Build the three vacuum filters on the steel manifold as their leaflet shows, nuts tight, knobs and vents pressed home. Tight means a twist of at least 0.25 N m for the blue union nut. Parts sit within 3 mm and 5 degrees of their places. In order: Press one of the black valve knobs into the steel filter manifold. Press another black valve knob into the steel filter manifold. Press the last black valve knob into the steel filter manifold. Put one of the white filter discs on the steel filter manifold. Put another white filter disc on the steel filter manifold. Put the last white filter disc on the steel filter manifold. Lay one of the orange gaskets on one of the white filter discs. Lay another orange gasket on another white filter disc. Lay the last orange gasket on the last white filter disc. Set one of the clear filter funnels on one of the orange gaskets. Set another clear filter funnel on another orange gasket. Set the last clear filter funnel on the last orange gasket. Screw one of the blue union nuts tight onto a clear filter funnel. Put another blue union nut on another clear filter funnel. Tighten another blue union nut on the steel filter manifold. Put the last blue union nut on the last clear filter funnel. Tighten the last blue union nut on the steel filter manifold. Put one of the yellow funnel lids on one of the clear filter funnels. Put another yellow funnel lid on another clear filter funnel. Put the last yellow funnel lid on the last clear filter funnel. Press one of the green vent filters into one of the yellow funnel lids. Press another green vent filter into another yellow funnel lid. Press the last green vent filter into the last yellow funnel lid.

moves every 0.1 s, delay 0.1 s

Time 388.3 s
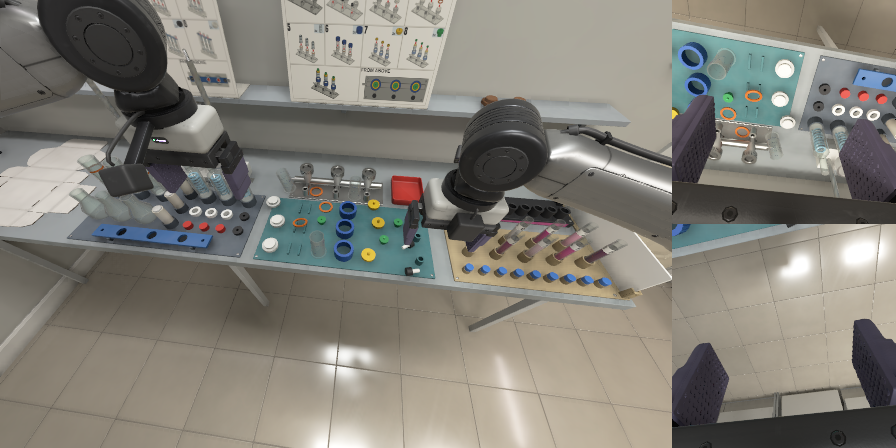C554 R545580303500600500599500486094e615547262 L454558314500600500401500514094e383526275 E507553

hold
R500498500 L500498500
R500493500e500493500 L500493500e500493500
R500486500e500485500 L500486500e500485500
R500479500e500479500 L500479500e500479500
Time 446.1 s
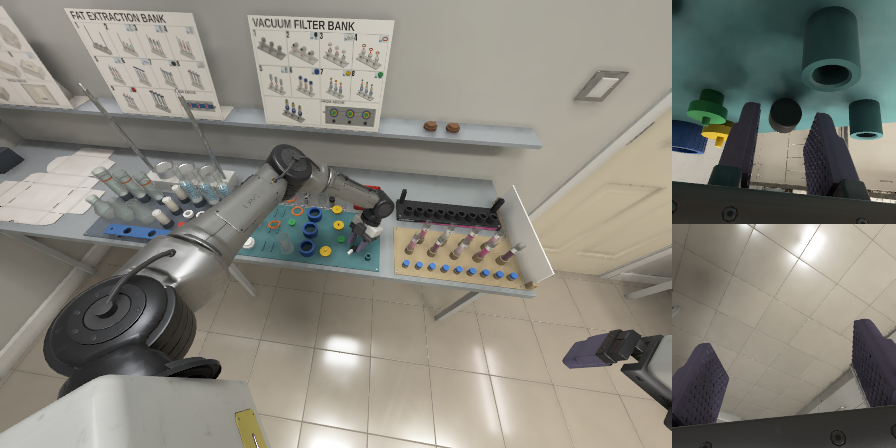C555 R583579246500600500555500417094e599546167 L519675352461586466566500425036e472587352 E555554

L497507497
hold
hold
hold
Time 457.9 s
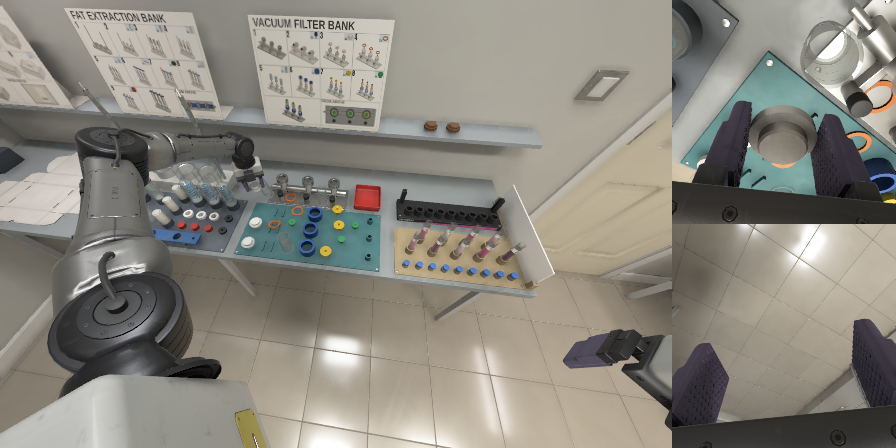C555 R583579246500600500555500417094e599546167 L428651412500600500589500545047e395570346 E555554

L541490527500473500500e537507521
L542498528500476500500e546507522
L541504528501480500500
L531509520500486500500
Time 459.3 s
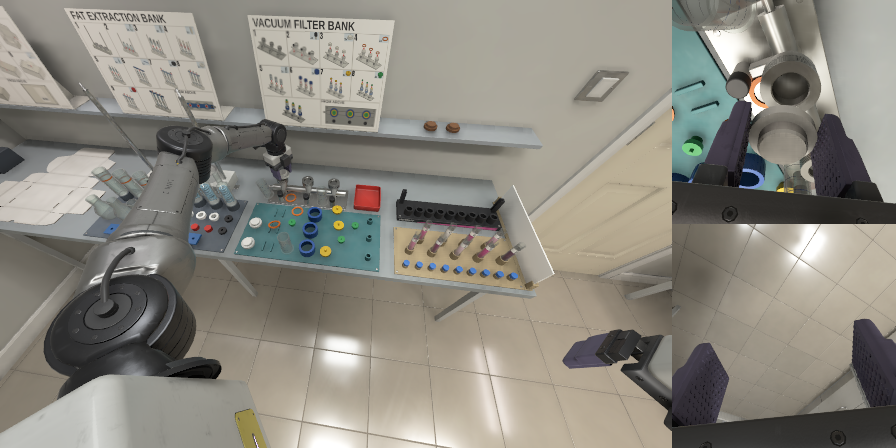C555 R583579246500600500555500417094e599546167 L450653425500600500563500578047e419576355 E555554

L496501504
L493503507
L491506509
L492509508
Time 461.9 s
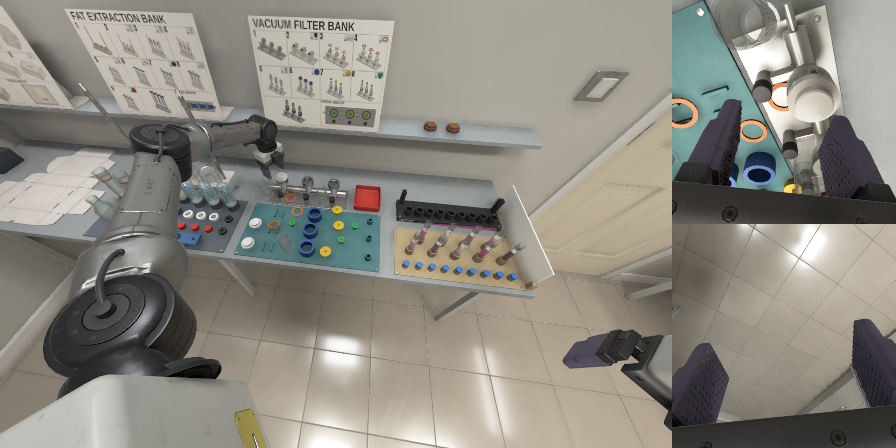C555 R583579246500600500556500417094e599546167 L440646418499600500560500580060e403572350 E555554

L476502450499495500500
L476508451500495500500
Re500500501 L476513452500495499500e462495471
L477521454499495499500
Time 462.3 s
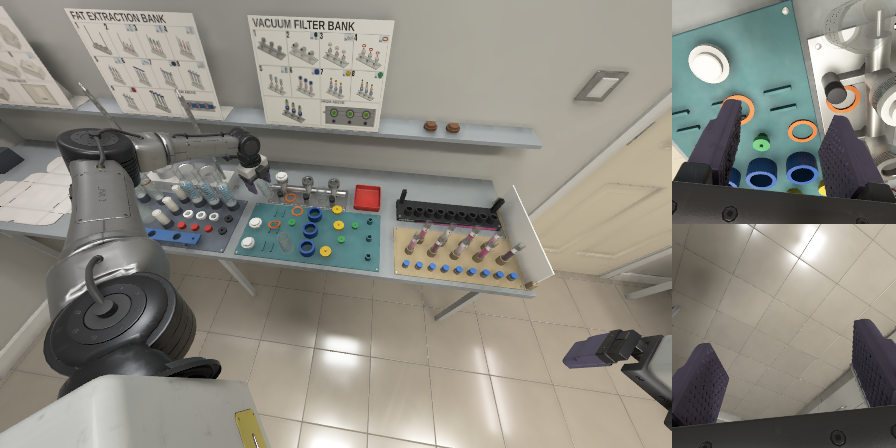C555 R583579246500600500555500417094e599546167 L430648398500600501555500584060e384568338 E555554

L481529458499496499500
L485537468499496500500
L490541478500497500500
L495534489500498500500
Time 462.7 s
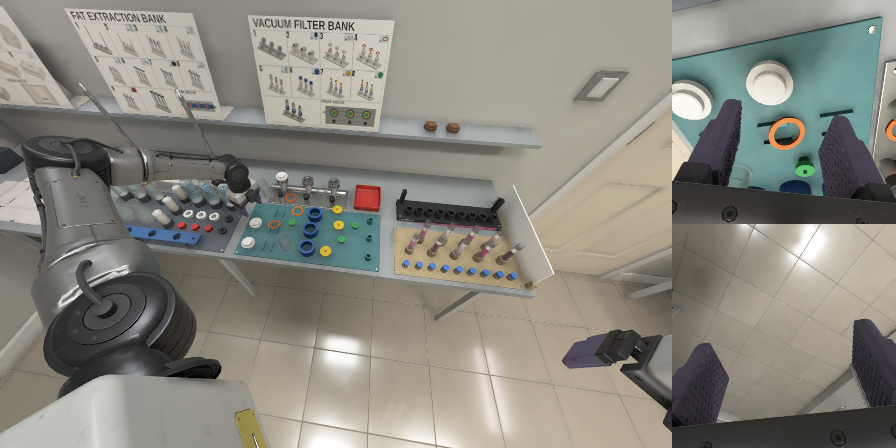C555 R583579246500600500555500417094e599547167 L423663384500600500550500587060e380568335 E555554

L498523496
L499511499
L500503500
hold
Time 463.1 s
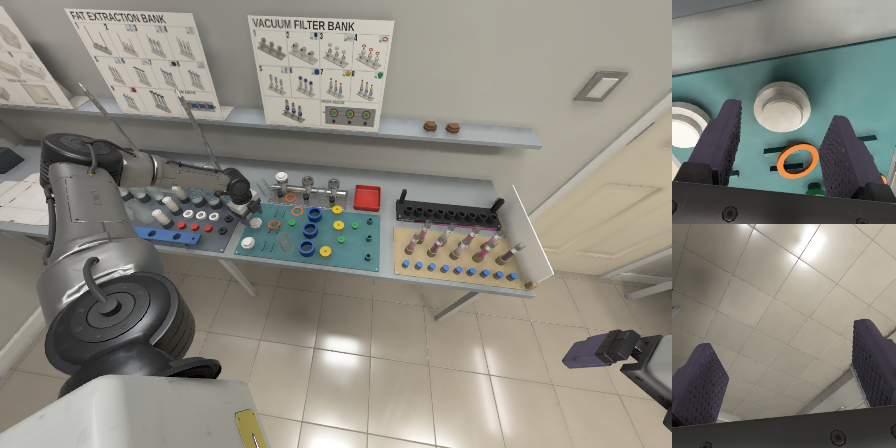C555 R583579246500600500555500417094e599547167 L422669383500600500549500587060e382568337 E555554

hold
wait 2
L500507500500499500500
L500514500
L500517499
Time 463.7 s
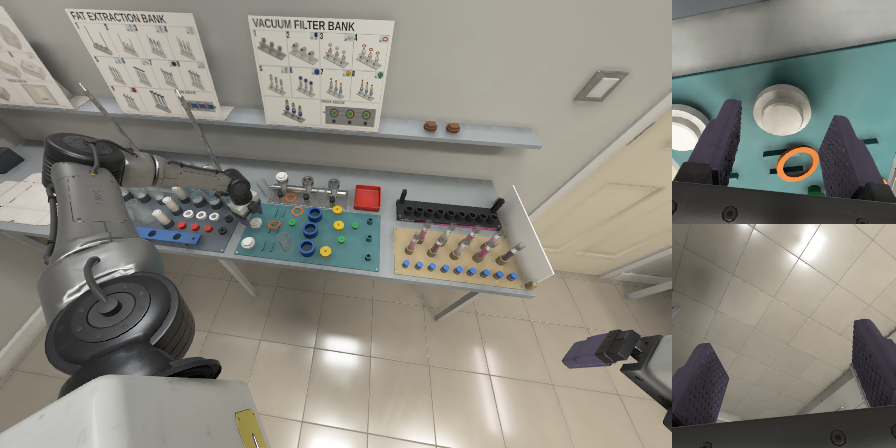C555 R583579246500600500555500417094e599547167 L422672383500600500548500588060e384569338 E555554

L500516499
L499512500
L500508501
hold
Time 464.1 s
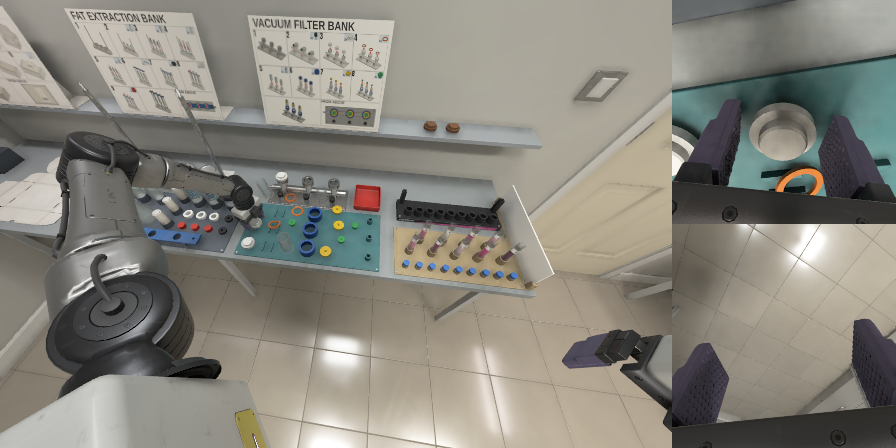C555 R583579246500600500555500417094e599547167 L422677383500600500548500588060e387570340 E555554

hold
hold
L500500500500500500485
hold
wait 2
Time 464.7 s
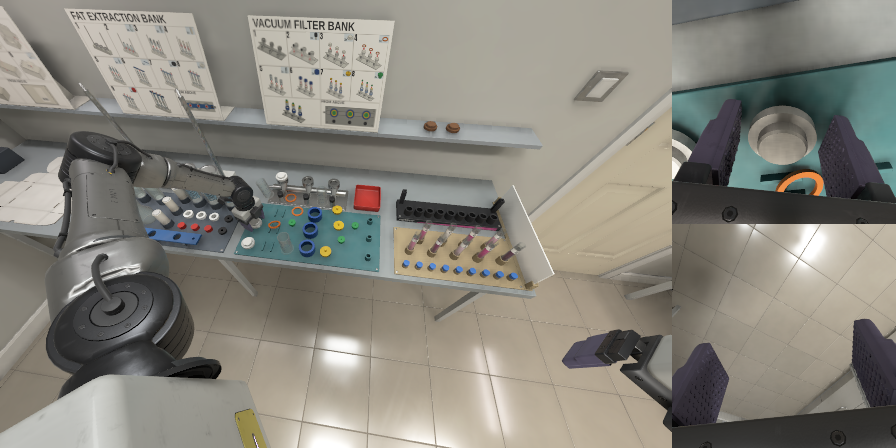C555 R583579246500600500555500417094e599547167 L422677383500600500548500588056e387570341 E555554

hold
hold
L500495500
L500487500500500500497
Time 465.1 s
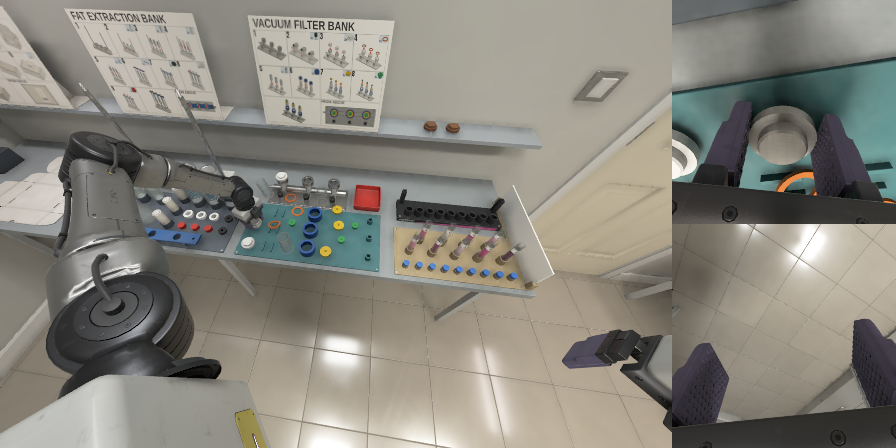C555 R583579246500600500555500417094e599547167 L422677383500600500548500588047e387570340 E555554

L503475503500499500500
L510463507e487496488
L519459514500498500500e492500493
L528463521500497500500
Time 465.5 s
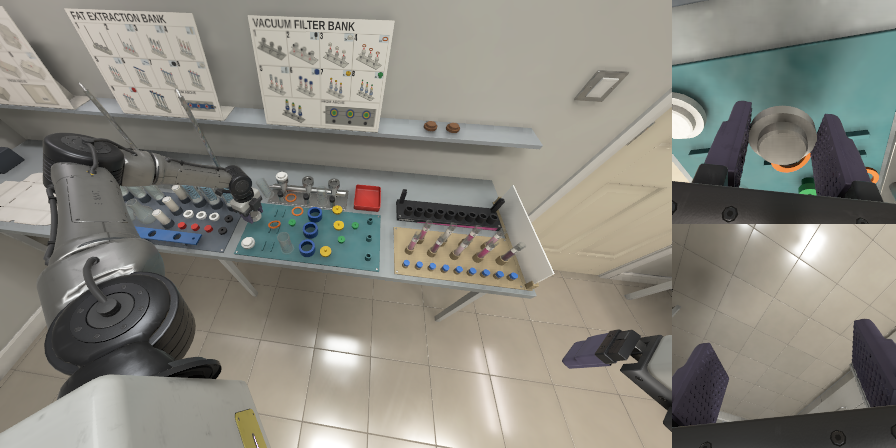C555 R583579246500600500555500417094e599546168 L426663385500600500547500588047e382569337 E555554

L535471526500496500500
L539479530500496500500
L541486531500496500500
L542491531500496500500
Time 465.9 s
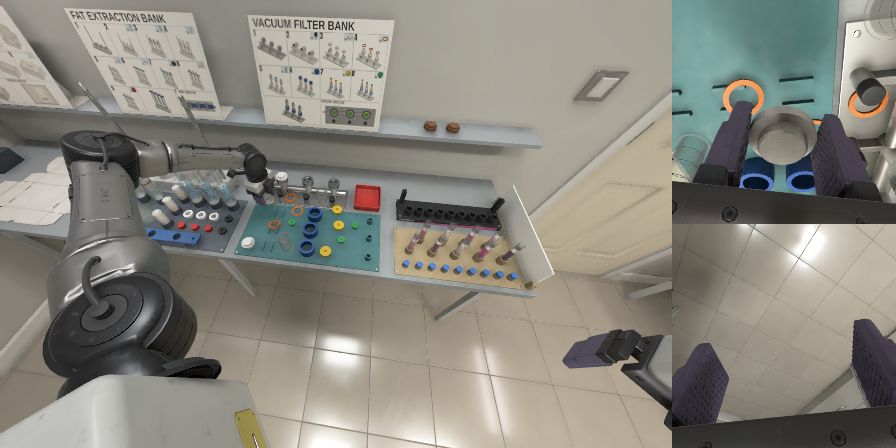C555 R583579246500600500555500417094e599546168 L442654397500600500542500591047e392570344 E555554

L542494532500496500500
L543496532500496500500
L542497532500496500500
L542499532500496500500e553505519
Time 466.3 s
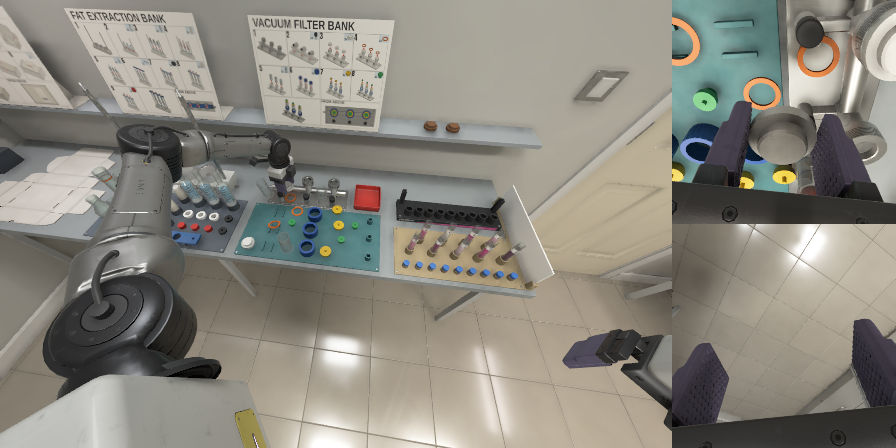C555 R583579246500600500555500417094e599546168 L460651410500600499536500593047e411573353 E555554

L541500531
L541499531501498500500
L531501523501498500500
L517503513
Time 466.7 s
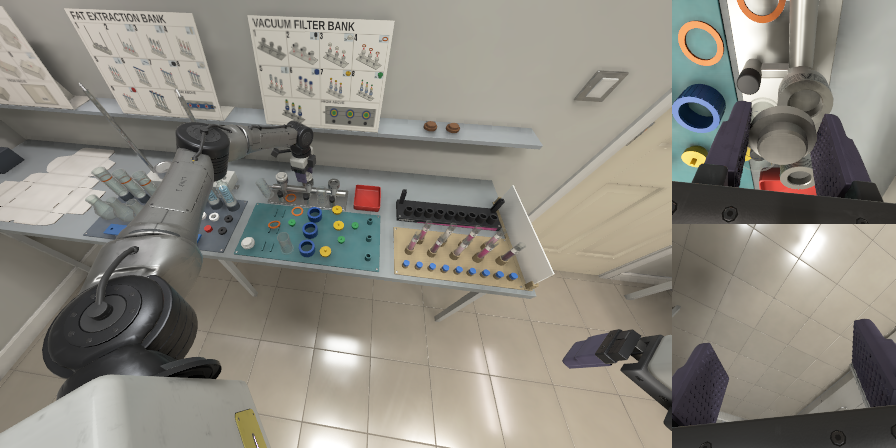C555 R583579246500600500555500417094e599546167 L476652422500600499533500594047e433577358 E555554

L505504505
hold
hold
hold
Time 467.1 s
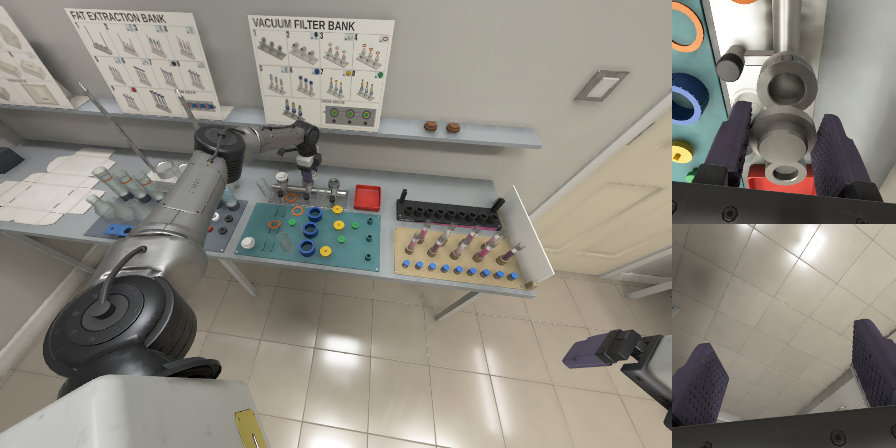C555 R583579246500600500556500417094e599546168 L478653423500600500533500595047e436578358 E555554

L495502502
L490504503
L488507504
L490509503
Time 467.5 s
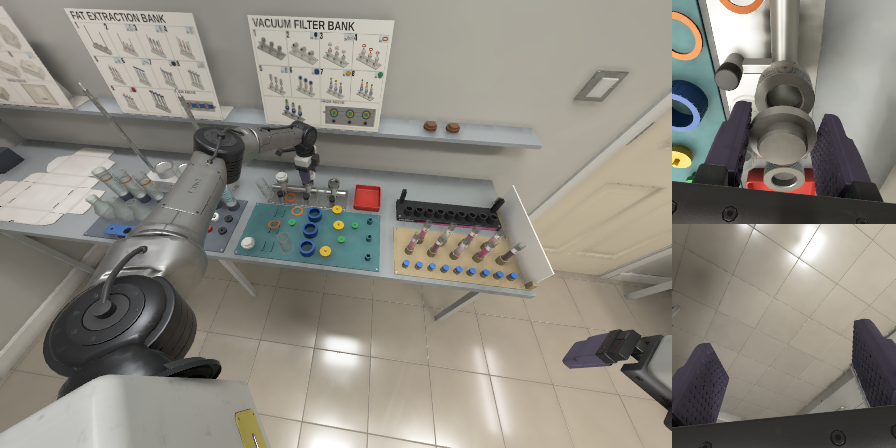C555 R583579246500600500555500417094e599546167 L474654424500600500533500595047e436579358 E555554

L494509502
L497507501
L500506500
L500506500
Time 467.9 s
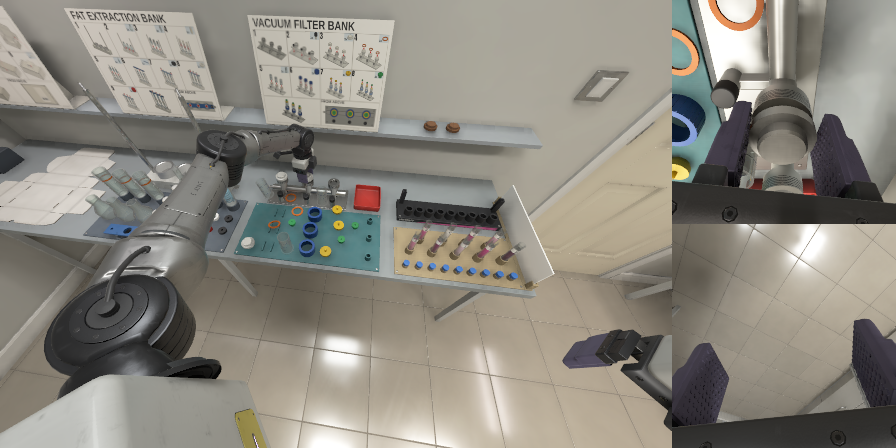C555 R583579246500600500555500417094e599546167 L473657425500600500533500595047e436581358 E555554

L500506500
L500505500
L500503500
hold
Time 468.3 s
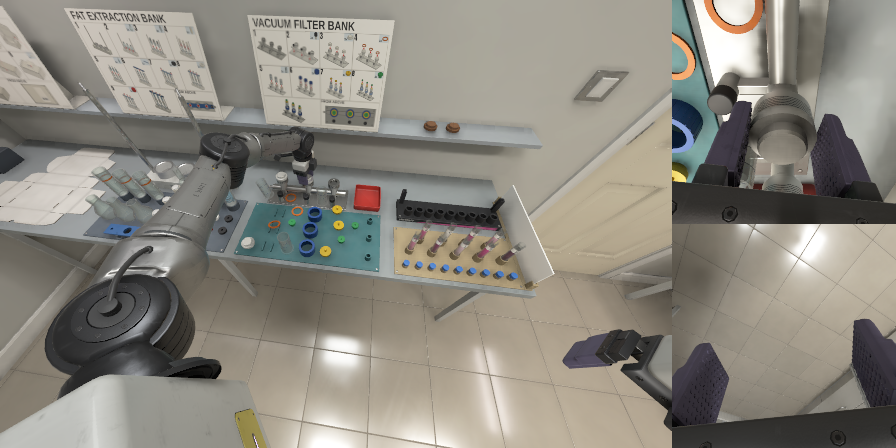C555 R583579246500600500555500417094e599546167 L473659425500600500533500595047e437582358 E555554

hold
L500501500500500500513
hold
hold
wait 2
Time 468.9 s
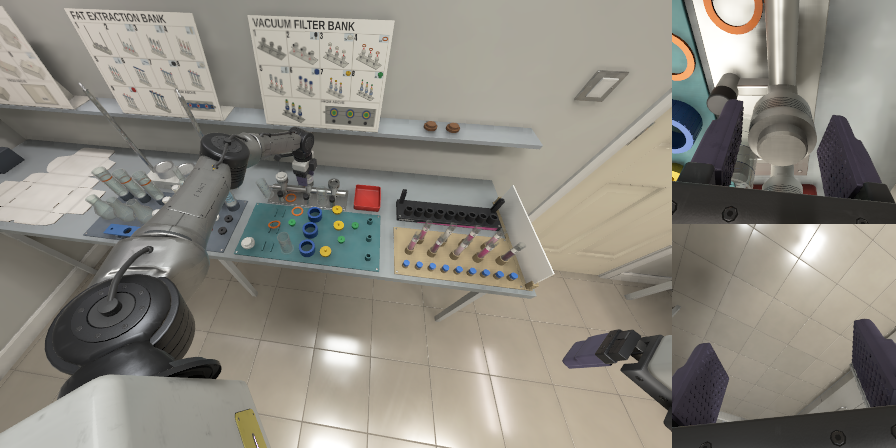C555 R583579246500600500555500417094e599546168 L473660425500600500533500595060e437582358 E555554

hold
L500497500
L500491500
L495482495
L487475485
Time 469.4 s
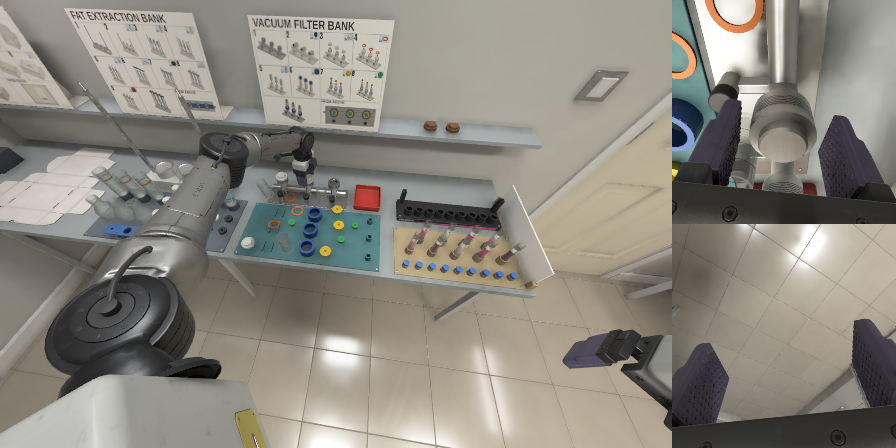C555 R583579246500600500555500417094e599546167 L473657424500600500533500595060e434580358 E555554

L477477472
L469486462
L465494456
L465498454499500500500
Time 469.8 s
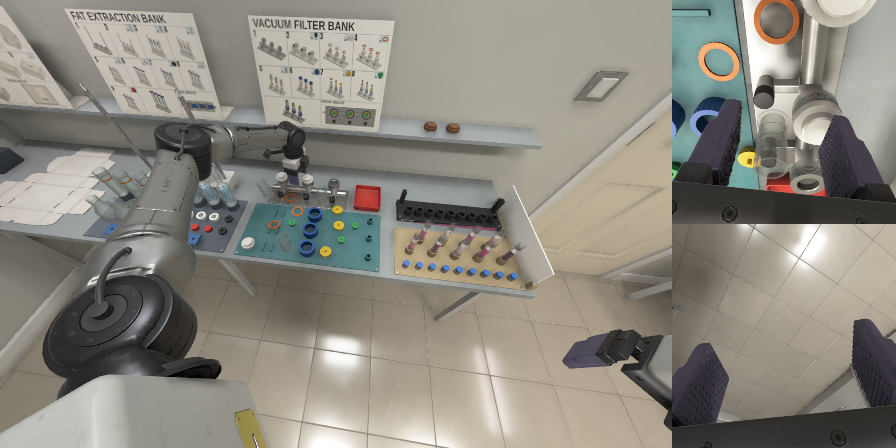C555 R583579246500600500556500417094e599546167 L463649412500600501533499595060e410573353 E555554

L465499455
L464500455
L464502455e455494471
Re500501500 L464504455e458496469
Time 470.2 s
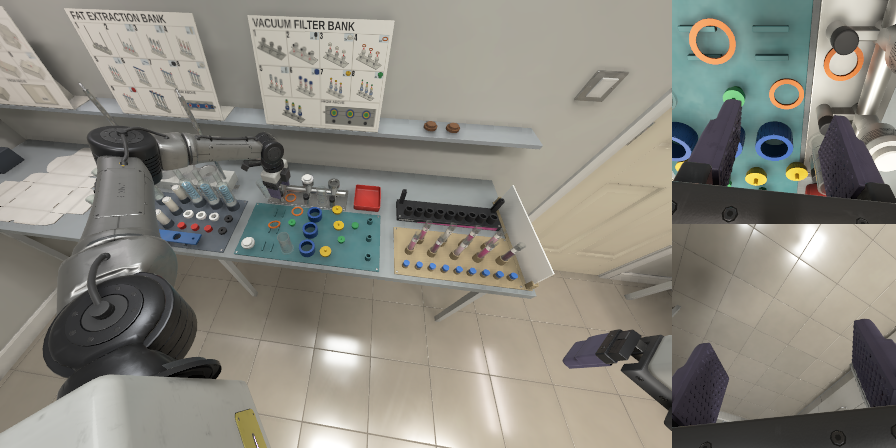C555 R583579246500600500555500417094e599547167 L448649394500600500533500595060e390569342 E555554

L464506455e462496468
L465508455e465494468
L466513456e469494469
L467518458e475494472
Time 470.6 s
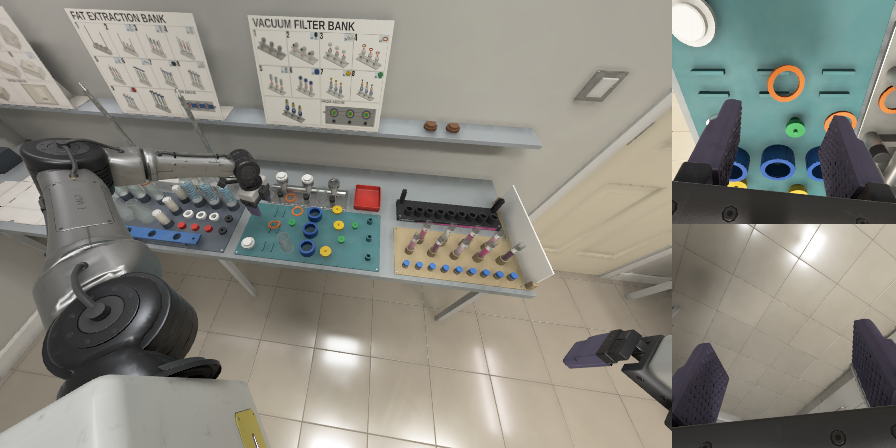C555 R583579246500600500555500417094e599547167 L433652376500600500533500595060e374567329 E555554

L470525463e481495478
L475533469e490497488
L484533479e499501499
L492527489e503503505
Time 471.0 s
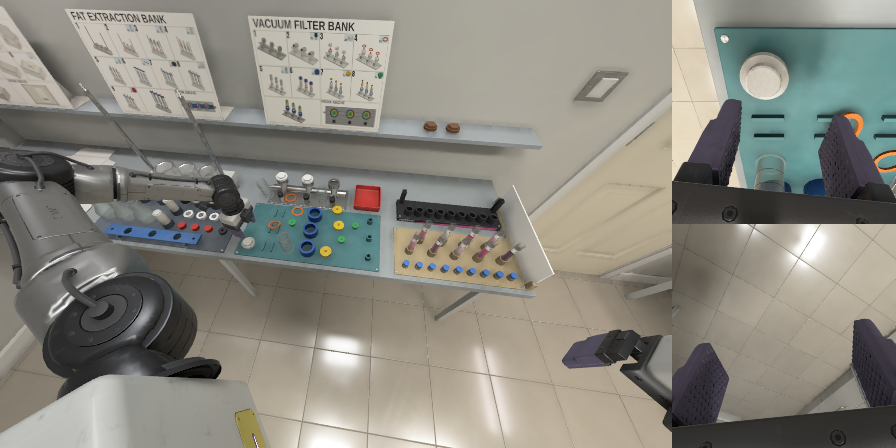C555 R583579246500600500555500417094e599547168 L421663361500600500533500595060e370566324 E555554

L497516497
L499507500
hold
hold
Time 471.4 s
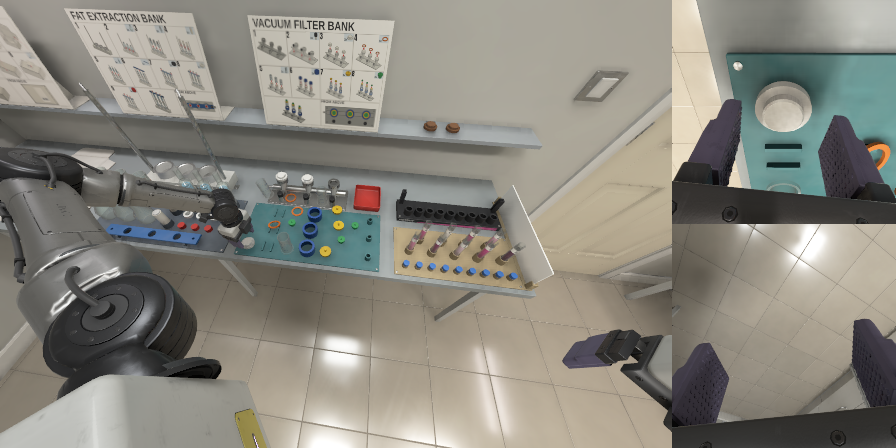C555 R583579246500600500555500417094e599547167 L420669360500600500533500595060e371567325 E555554

hold
L500506500
L500513500500500501500
L501517500
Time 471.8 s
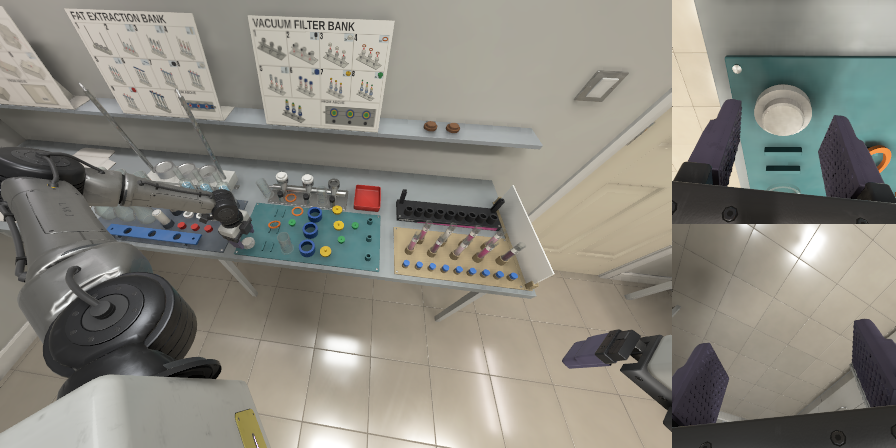C555 R583579246500600500555500417094e599547168 L419672359500600500533500595060e372568327 E555554

L501516500e512500515
L500512500e511497513
L500507500e507497509
L500503500e503499504
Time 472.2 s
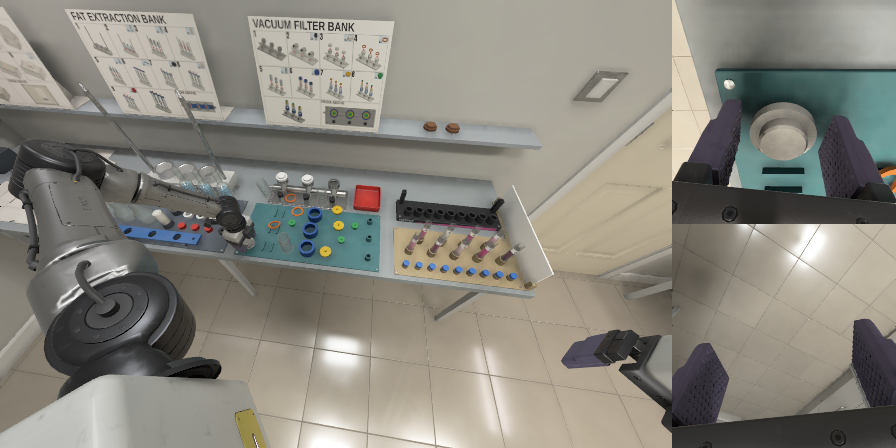C555 R583580246500600500556500417094e599547168 L420677360499600500533501595060e376568331 E555554

Le501500502
hold
hold
L500500500501500500485
hold
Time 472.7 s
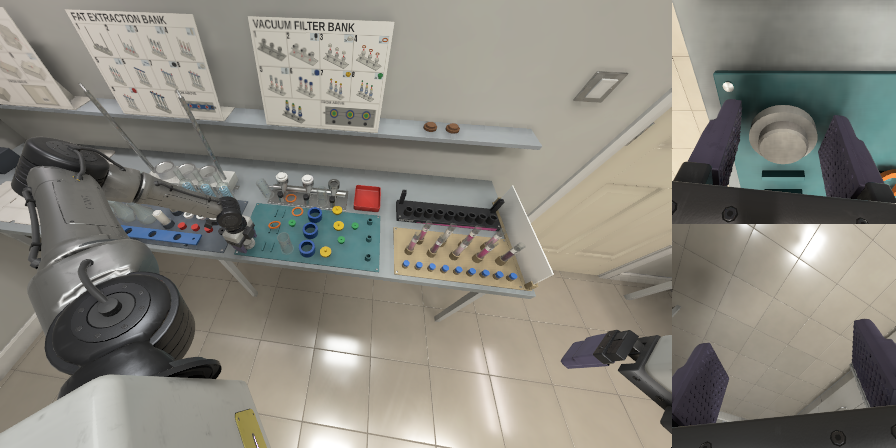C555 R583580246500600500555500417094e599547167 L420678360499600500533500595060e377568332 E555554

hold
hold
hold
hold
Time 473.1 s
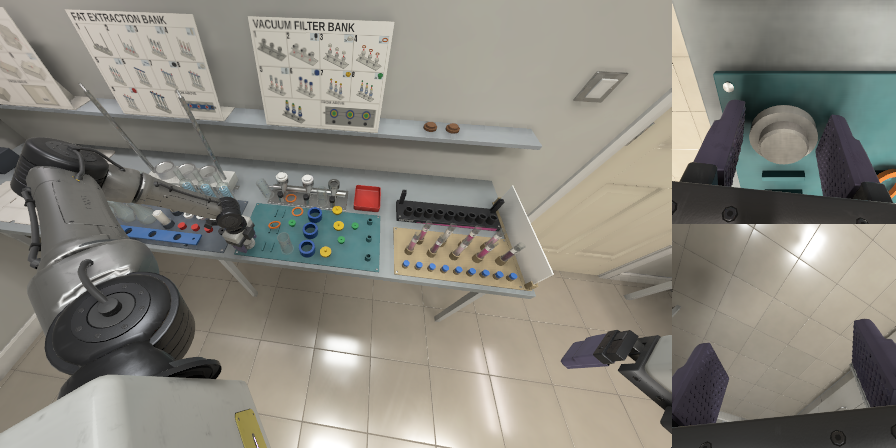C555 R583580246500600500555500417094e599547167 L420678359499600501533500595048e377568332 E555554

hold
hold
L500495500500500500497
L501487501
L504475503500498500500
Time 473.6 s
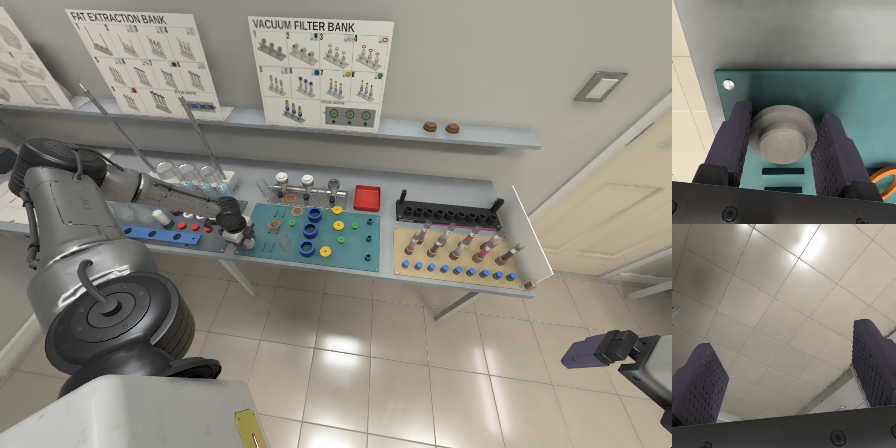C555 R583580246500600500555500417094e599547167 L420675360499600501533500595047e376567331 E555554

L511463508500496500500
L520459515499494500500
L530463522500492500500
L538472528500491500500
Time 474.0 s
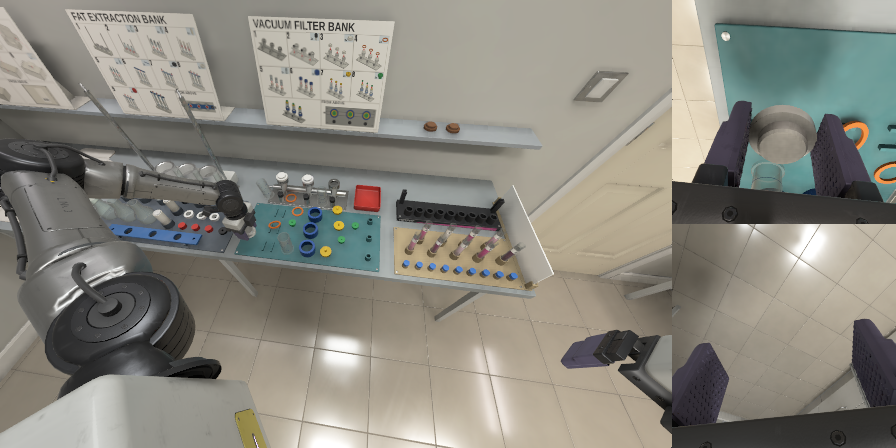C555 R583580246500600500555500417094e600547168 L426662364499600500526500596047e373565327 E555554

L541480531500490500500e521511523
L543486532500490499500
L543490532500489499500
L544494533500489500500
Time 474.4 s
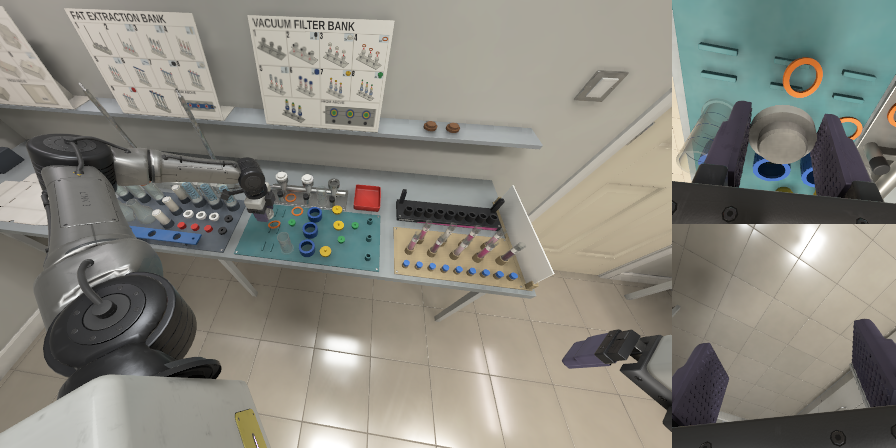C555 R583579246500600500556500417094e599547168 L445653378500600500510500599047e385568339 E555554

L544496533500489500500
L545498533500488500500
L544500533501488500500
L544500533501488500500
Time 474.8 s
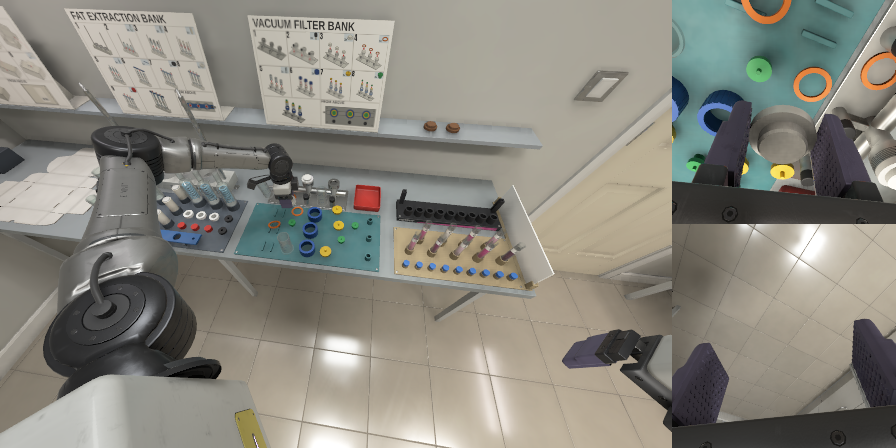C555 R583579246500600500555500417094e599547168 L464652391499600500493500600047e402572350 E555554

L544500533500489500500
L544500533500489500500e553505518
L544500533501490500500
L544499534501491500500
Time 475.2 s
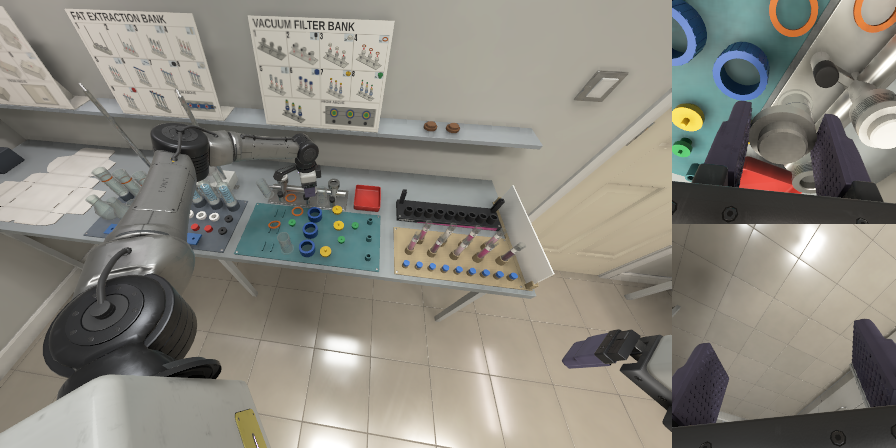C555 R583579246500600500555500417094e599547168 L483652405500600500477500597047e424575357 E555554

L543501532501491500500
L541501531501492500500
L537501528501494500500
L530501524500496500500
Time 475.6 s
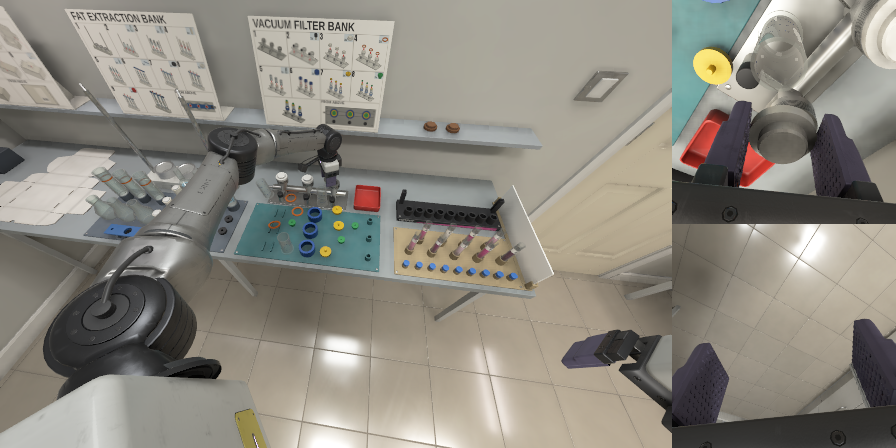C555 R583579246500600500555500417094e599547168 L500652418500600500466500594047e450581358 E555554

L518502514
L507504506
hold
L499501501501500500500
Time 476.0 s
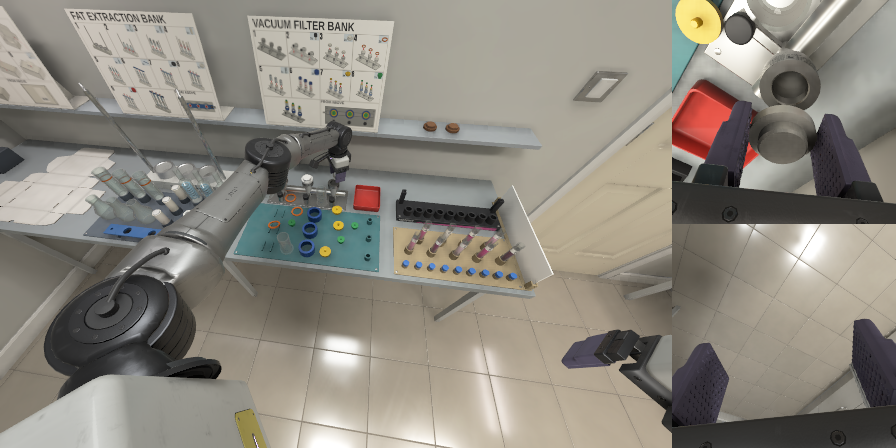C555 R583579246500600500556500417094e599547168 L505653421500600500465500594047e463584355 E555554

hold
hold
L495502499
L490503497
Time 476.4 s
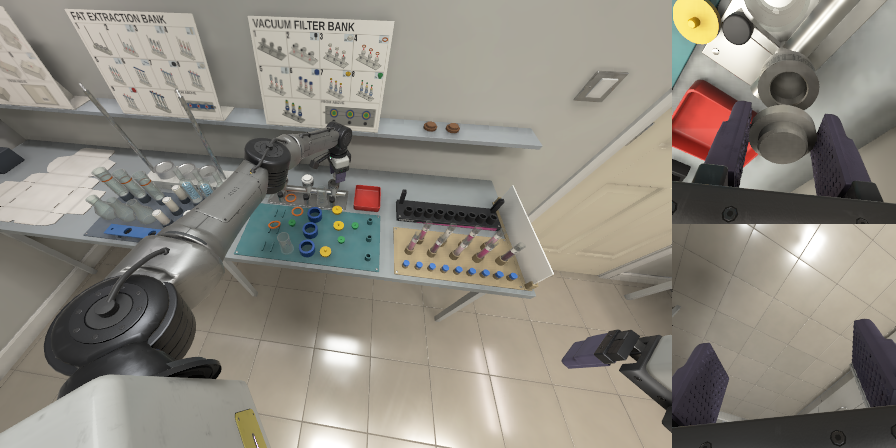C555 R583579246500600500555500417094e599547168 L505653421500600500465500594047e461584356 E555554

L487506496
L489508496
L494509497
L498507499
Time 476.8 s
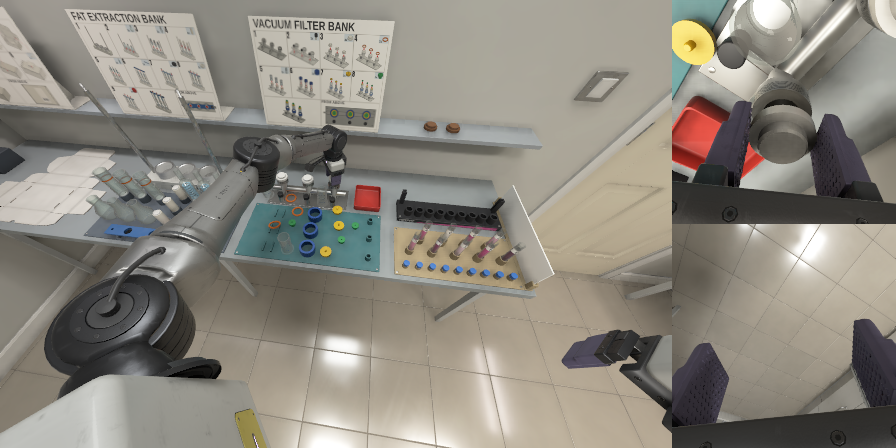C555 R583579246500600500555500417094e599547167 L500656420500600500465500594047e455584357 E555554

L500506500
L500506500
L500506500
L500506500
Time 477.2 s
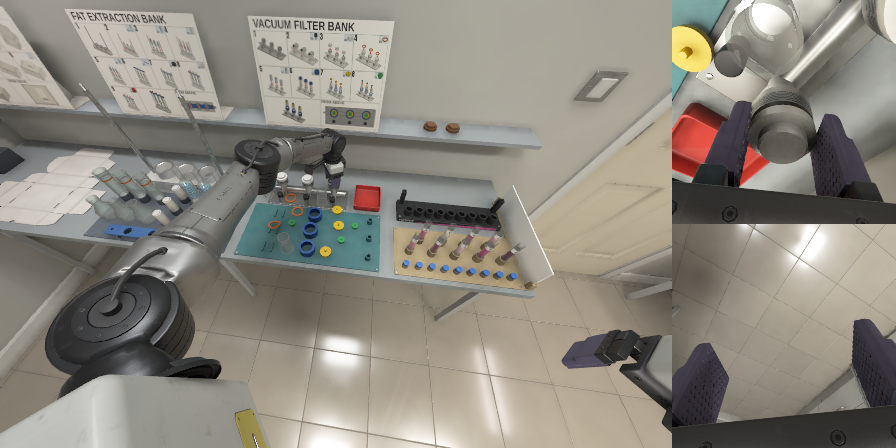C555 R583579246500600500555500417094e599547168 L500659420500600500465500594047e456586356 E555554

hold
hold
hold
L500501500500500501513
hold
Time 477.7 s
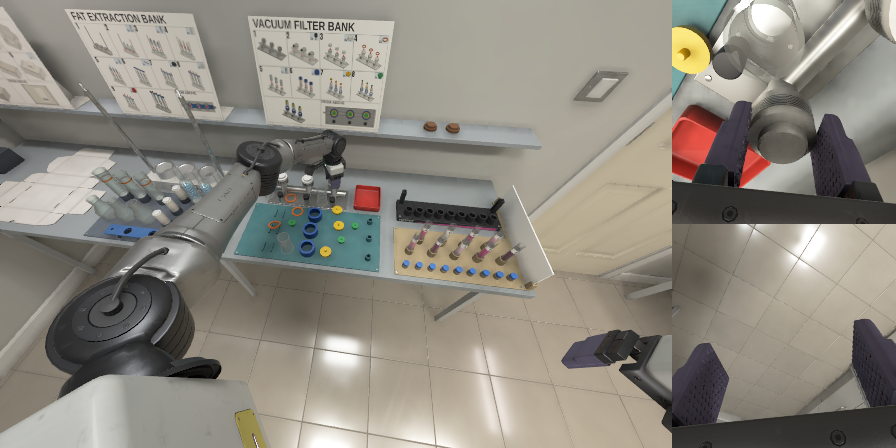C555 R583579246500600500556500417094e599547167 L500659420499600500465500594047e456587356 E555554

hold
L500501500500500500500
hold
hold
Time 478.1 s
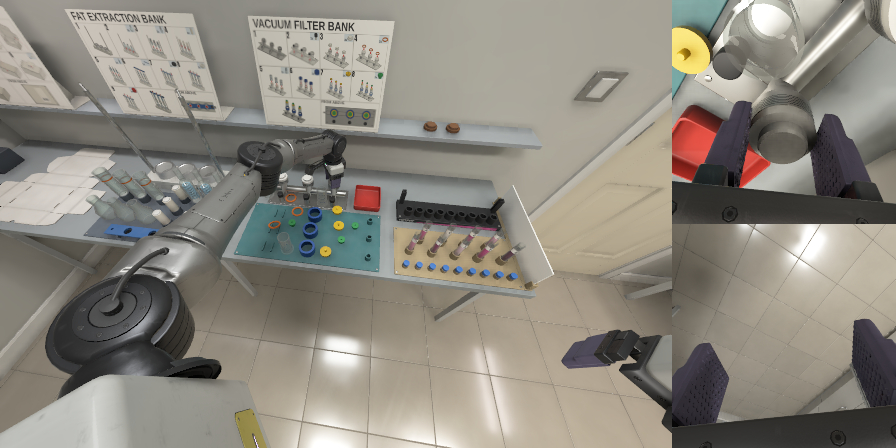C555 R583579246500600500555500417094e599547167 L500660420499600500465500594054e457587356 E555554

hold
L499500500
L499497500
L500491500
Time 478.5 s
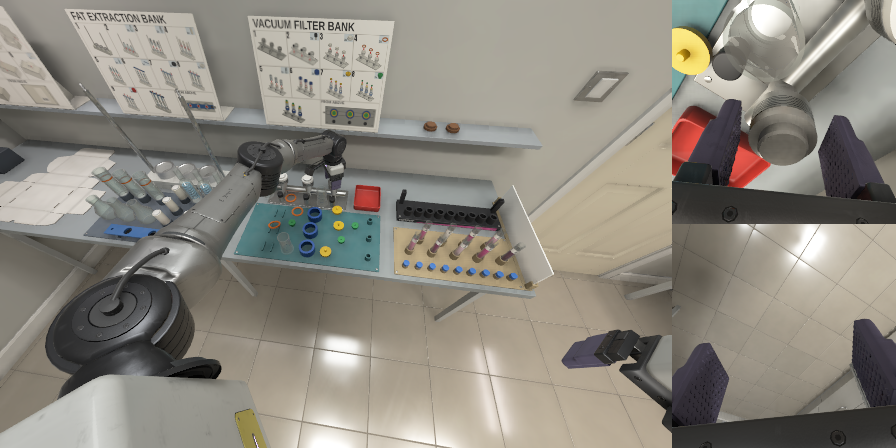C555 R583579246500600500555500417094e599547168 L500659419499600500465500594060e456587356 E555554

L495482497500499500500e483483505
L484474491500498500500
L469475483500497500500
L458486476499496500500
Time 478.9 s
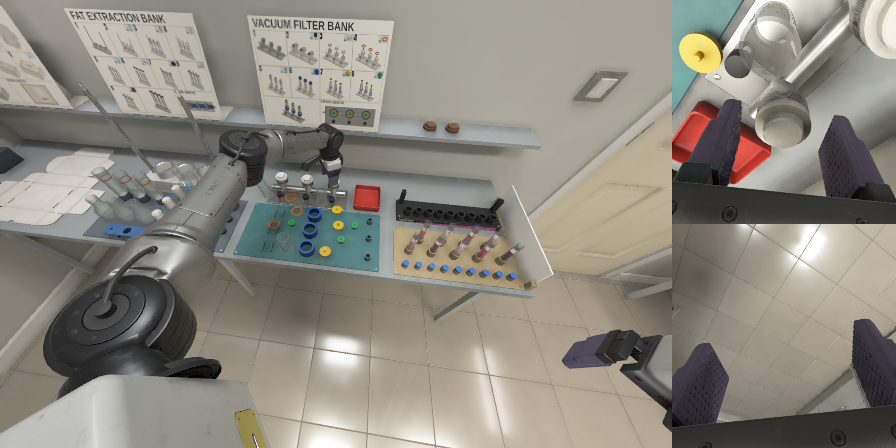C555 R583579246500600500556500417094e599547167 L494650416499600501462499593060e442578358 E555554

L452498471499495499500
L452506470500494499500
L454514471500494500500
L457523473499494500500
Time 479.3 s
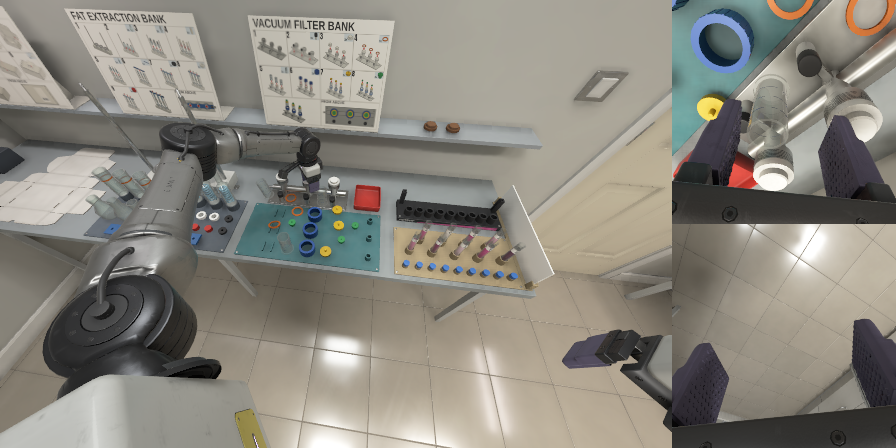C555 R583579246500600500555500417094e599547167 L474652405500600501455499589060e417575355 E555554

L464532478499495500500
L473540484499496500500
L484539490500497499500
L493530496500498499500e505505501
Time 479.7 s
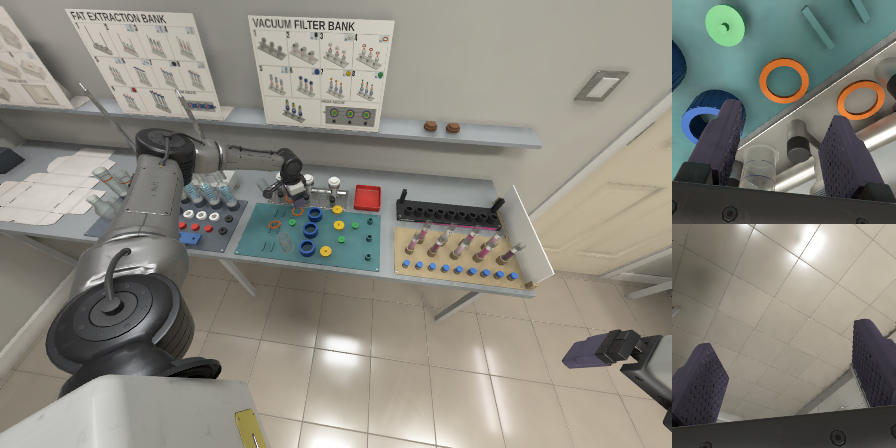C555 R583579246500600500555500417094e599547167 L462667398500600500450500586060e410577353 E555554

L498517499500499500500e508502503
hold
hold
hold
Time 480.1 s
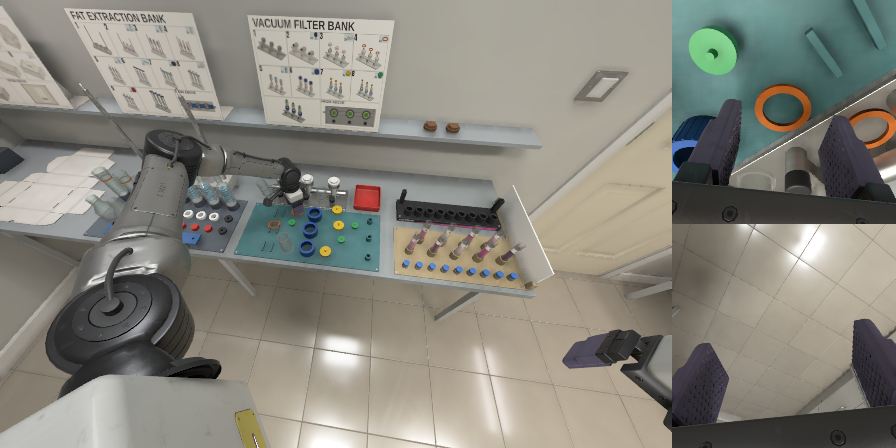C555 R583579246500600500555500417094e599547167 L462671397500600500449500586060e412577353 E555554

L500500500
L500504500
L500510500
L500515500
L500516500501499500500
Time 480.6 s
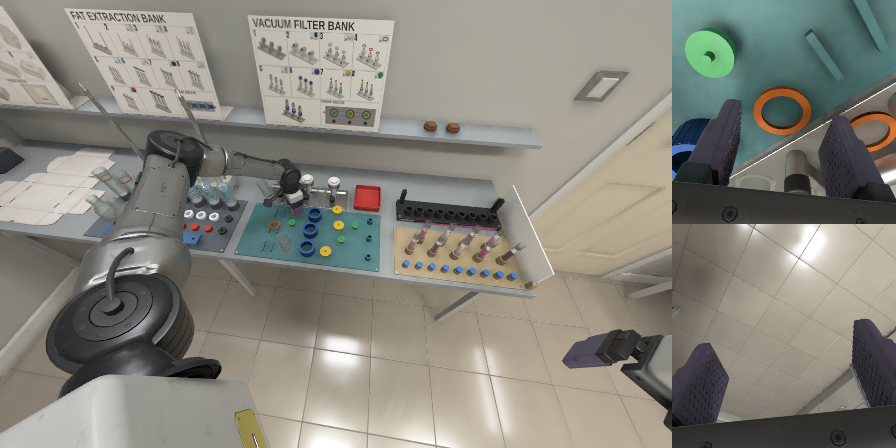C555 R583579246500600500555500417094e599547168 L462674397500600500449500586060e414579354 E555554

L501514500
L500509500500500500500
L500505500
hold
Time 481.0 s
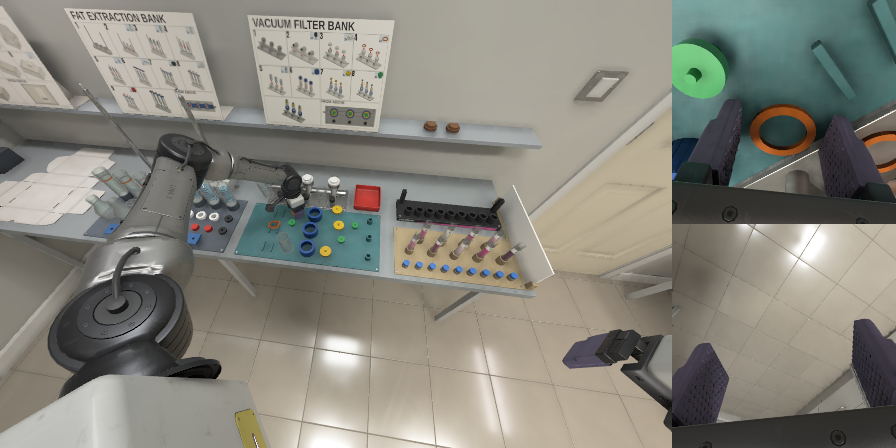C555 R583579246500600500555500417094e599547168 L462679397500600500448500586060e416581354 E555554

hold
hold
L500500500500500500485
hold
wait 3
